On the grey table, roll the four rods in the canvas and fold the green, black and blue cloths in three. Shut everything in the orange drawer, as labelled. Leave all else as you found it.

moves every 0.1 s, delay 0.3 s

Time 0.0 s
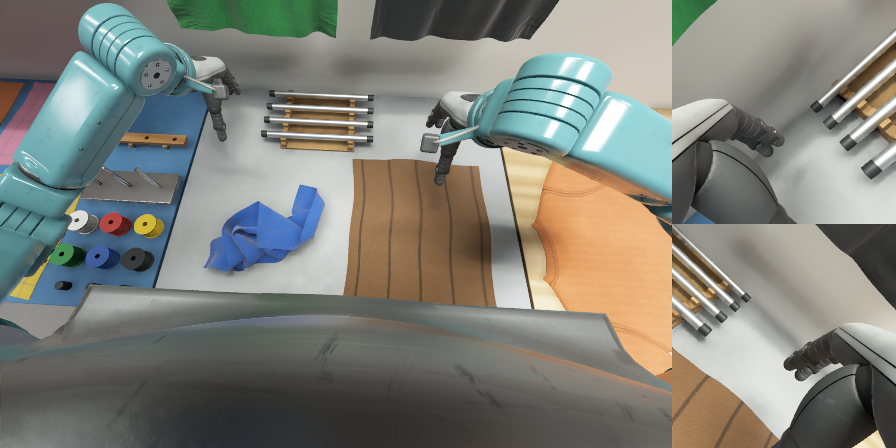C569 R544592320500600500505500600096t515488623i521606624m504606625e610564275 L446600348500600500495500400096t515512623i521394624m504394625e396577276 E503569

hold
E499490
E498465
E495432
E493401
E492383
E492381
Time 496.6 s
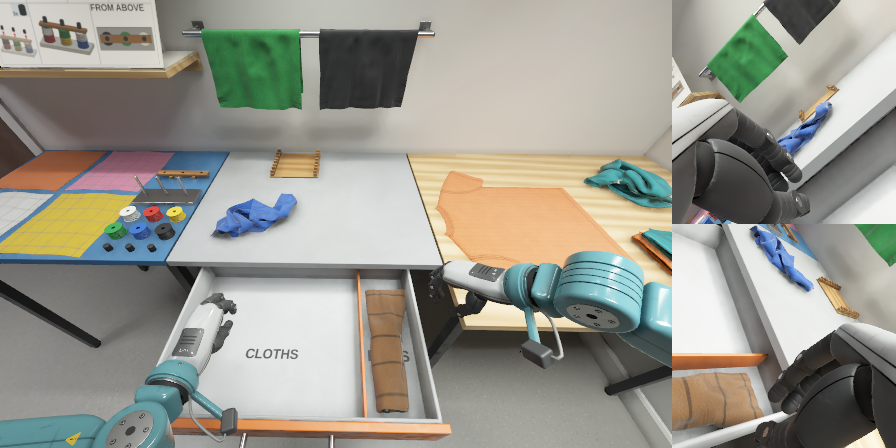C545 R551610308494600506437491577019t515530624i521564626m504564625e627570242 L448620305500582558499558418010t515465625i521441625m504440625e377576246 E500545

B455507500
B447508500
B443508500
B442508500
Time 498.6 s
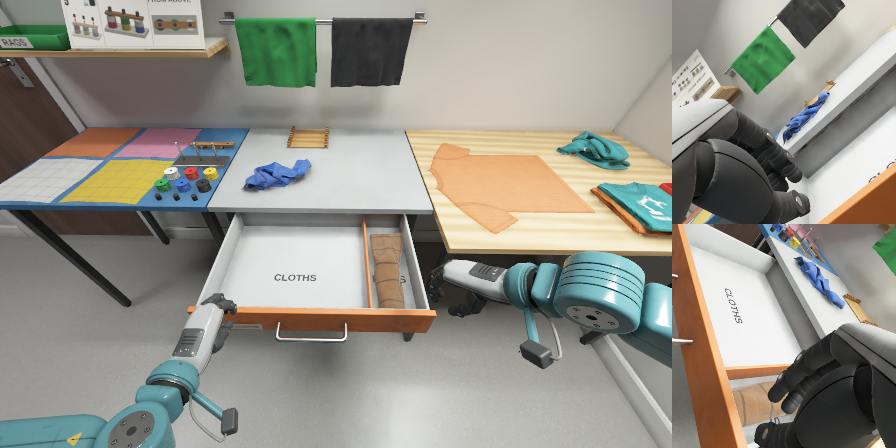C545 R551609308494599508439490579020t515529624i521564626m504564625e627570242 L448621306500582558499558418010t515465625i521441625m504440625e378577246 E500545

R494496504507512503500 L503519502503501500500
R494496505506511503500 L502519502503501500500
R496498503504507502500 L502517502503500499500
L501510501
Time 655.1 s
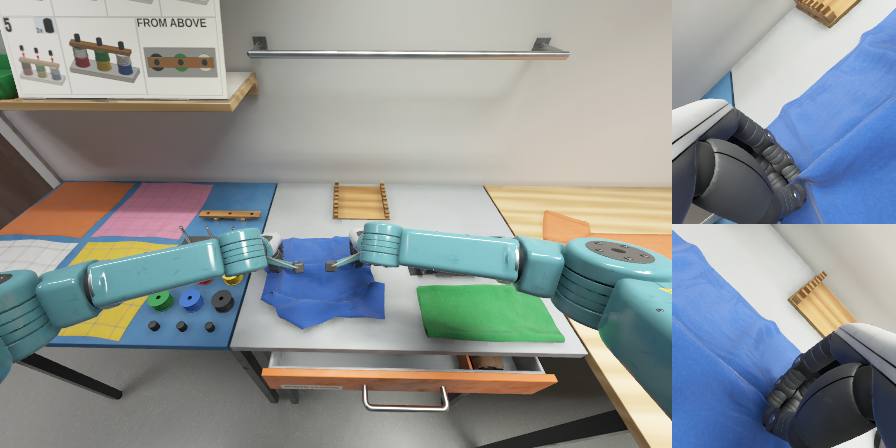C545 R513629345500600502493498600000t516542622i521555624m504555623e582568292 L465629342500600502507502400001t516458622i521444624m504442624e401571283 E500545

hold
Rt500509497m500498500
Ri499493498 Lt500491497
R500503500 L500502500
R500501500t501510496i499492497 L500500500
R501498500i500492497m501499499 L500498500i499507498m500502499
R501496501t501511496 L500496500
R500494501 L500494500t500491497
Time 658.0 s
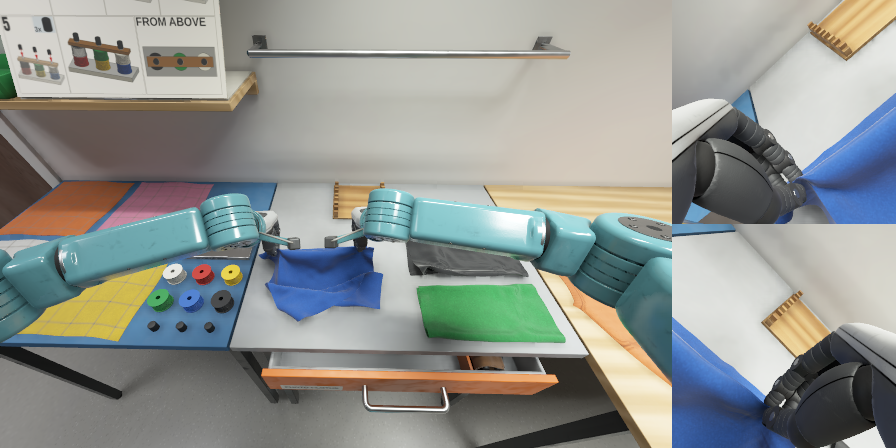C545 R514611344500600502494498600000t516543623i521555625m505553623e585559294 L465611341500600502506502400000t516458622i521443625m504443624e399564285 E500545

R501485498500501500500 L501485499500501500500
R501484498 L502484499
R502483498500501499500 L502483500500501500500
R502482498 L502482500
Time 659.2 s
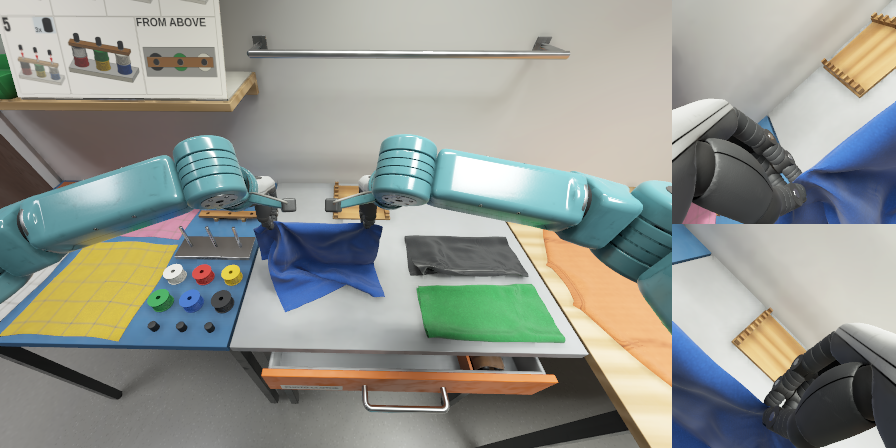C545 R516589341500600504498496600000t516543623i521555625m505553623e588549295 L467589341500600504502504400000t516458622i521443625m504443624e400554288 E500545

R501482500500501500500 L501482501501501501500
R501482501501501500500 L501482502
R501483501 L501482502
R500483501 L501483502
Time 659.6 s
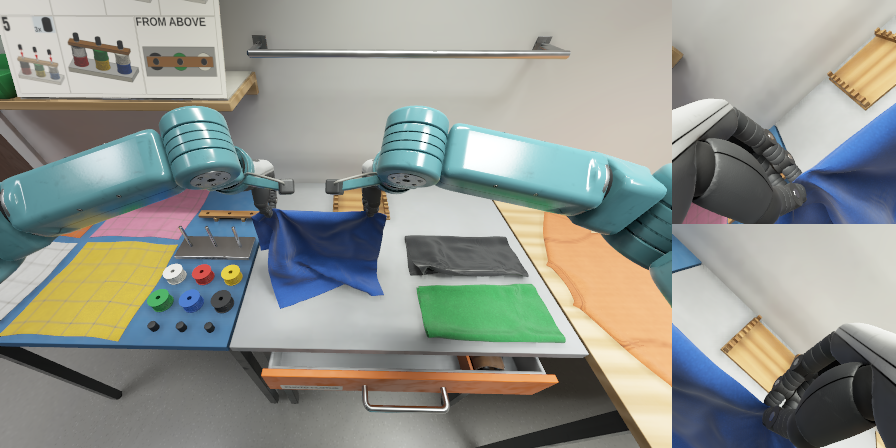C545 R517580341500600505499495600000t516543623i521555625m505553623e588544296 L468580341500600505500505400000t516458622i521443625m504443624e400550289 E500545

R500483501501500500500 L501483502501501500500
R501483501501501500500 L501483502
R501483502501501500500 L501484501501500500500
R501483502 L501483502
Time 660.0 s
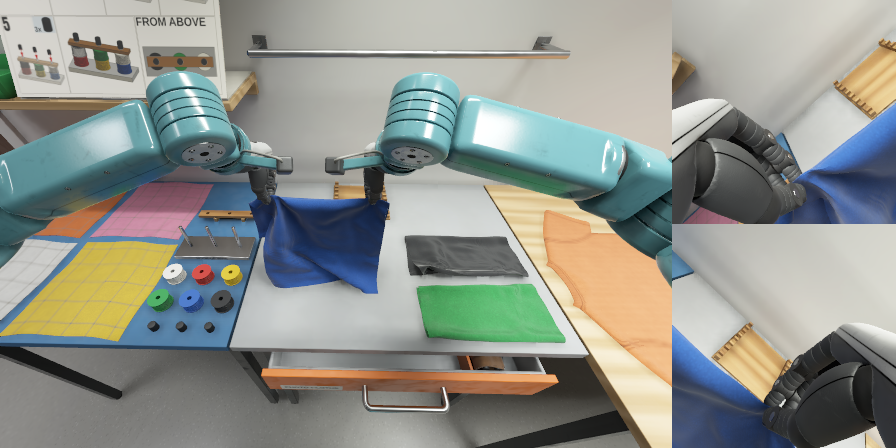C545 R517573341500600506500494600000t516543623i521555625m505553623e587541296 L468573342500600506500506400000t516458622i521443625m504443624e401546291 E500545

R501483501501500500500 L500483502501500500500
R501483501e499488500 L501483502501501500500
R500484501e498488500 L501484501
R500490501 L501490501
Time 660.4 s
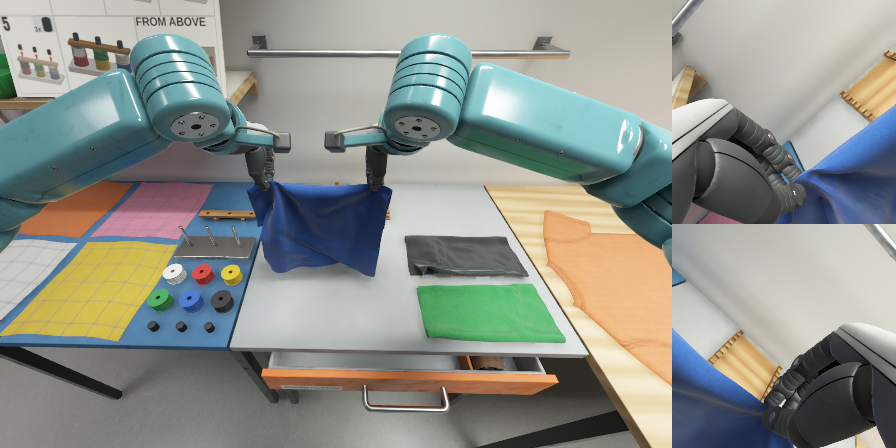C545 R518565342500600507501493600000t516543623i521555625m505553623e587537296 L469565342500600508499508400000t516458622i521443625m504443624e403543292 E500545

hold
hold
hold
hold
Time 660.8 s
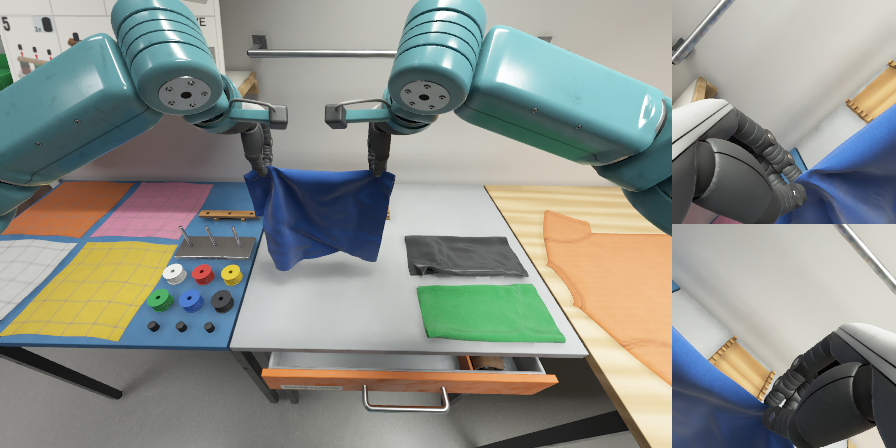C545 R518559342500600508501492600000t516543623i521555625m505553623e586533296 L469559343500600509498509400000t516458622i521443625m504443624e404540293 E500545

hold
hold
hold
hold
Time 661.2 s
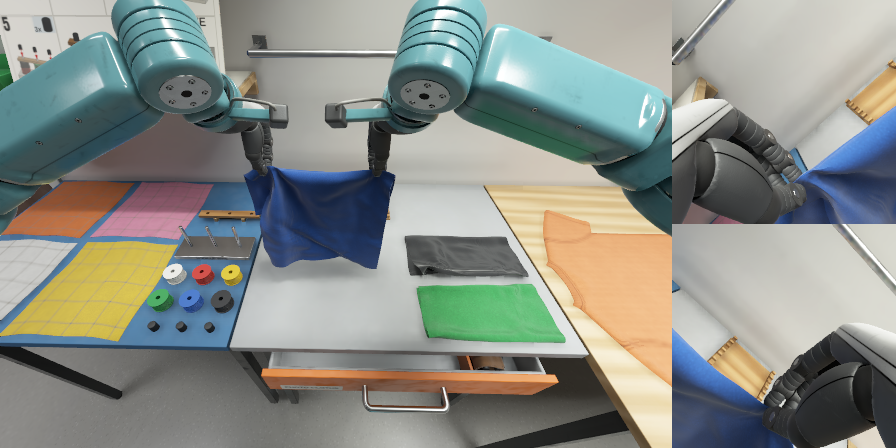C545 R518559342500600508501492600000t516543623i521555625m505553623e586533296 L469559343500600508498508400000t516458622i521443625m504443624e404540293 E500545

hold
hold
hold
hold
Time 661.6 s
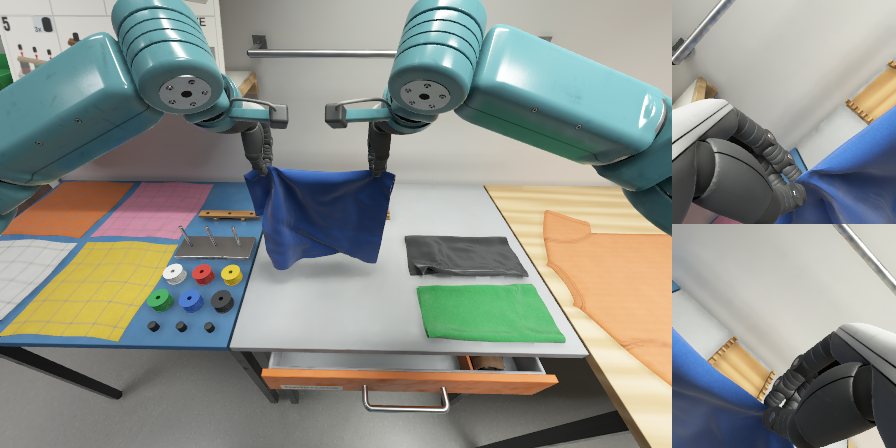C545 R518559342500600508501492600000t516543623i521555625m505553623e586533296 L469559343500600508498508400000t516458622i521443625m504443624e404540293 E500545

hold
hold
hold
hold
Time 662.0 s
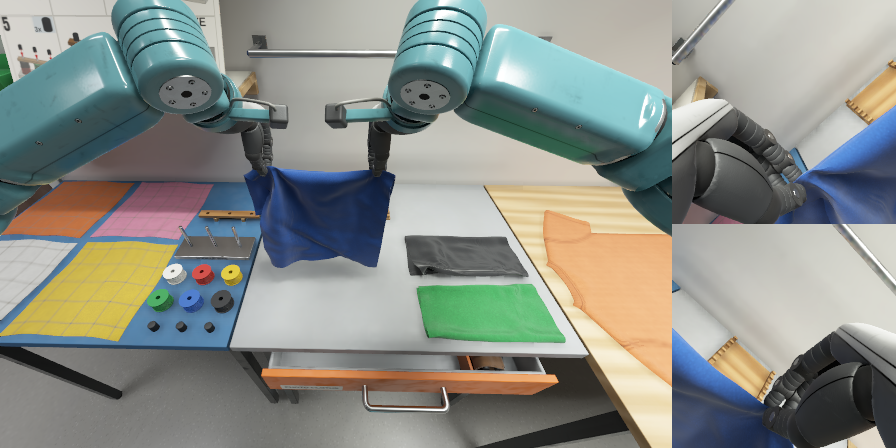C545 R518559342500600508501492600000t516543623i521555625m505553623e586533296 L469559343500600508498508400000t516458622i521443625m504443624e404540292 E500545

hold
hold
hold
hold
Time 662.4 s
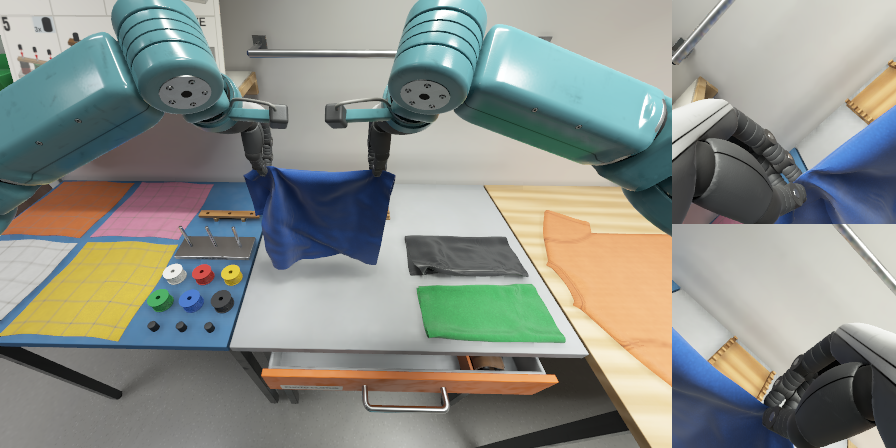C545 R518559342500600508501492600000t516543623i521555625m505553623e586533296 L469559343500600508498508400000t516458622i521443625m504443624e404540292 E500545

R500501503501501500500 L499501503501500499500
R500503507 L499503507
R500504509501500500500 L500504509
R501504508 L501503508501500500500
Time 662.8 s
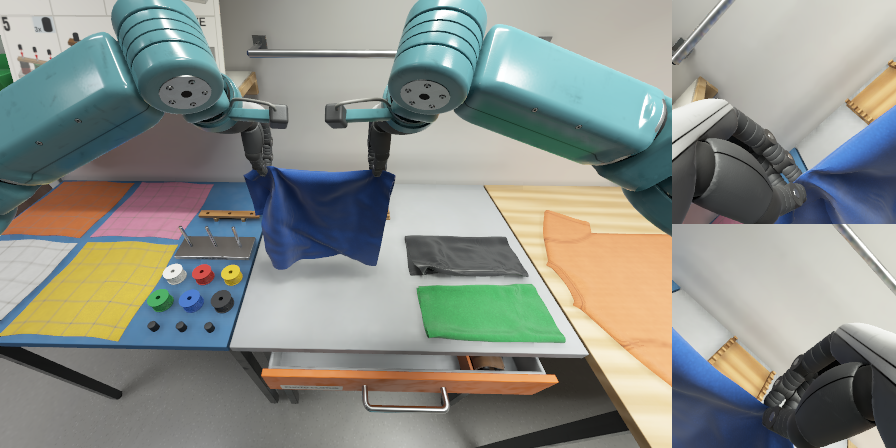C545 R518559342500600508501492600000t516543623i521555625m505553623e586533296 L469559343500600509498509400000t516458622i521443625m504443624e404540293 E500545

R501504507501500500500 L500503507
R500505506 L499504506501500500500
R500506504 L500506504
R500506502 L500507502e499500499
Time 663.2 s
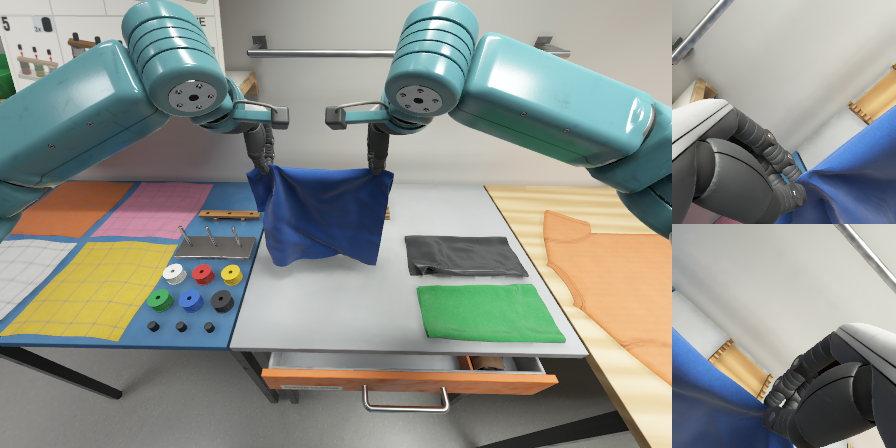C545 R518561346500600510502490600000t516543623i521555625m505553623e586534297 L469561347500600510498510401000t516458622i521443625m504443624e404541293 E500545

R500506500 L500507500
R500507498 L500506498499500500500
R500508496499500500500 L500508496
R500508495 L500508495499500500500
